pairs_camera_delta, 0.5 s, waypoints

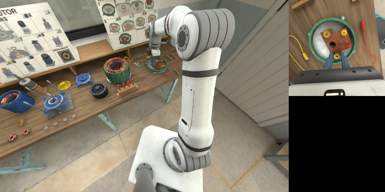R 66 -245 709, 1 54 84, 20 82 -53, 25. Camera 1316, 0 -54 -84

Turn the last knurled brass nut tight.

position x=+0 y=+0 z=+0 rotation rx=-0.7 ry=-35.5 rz=-55.5
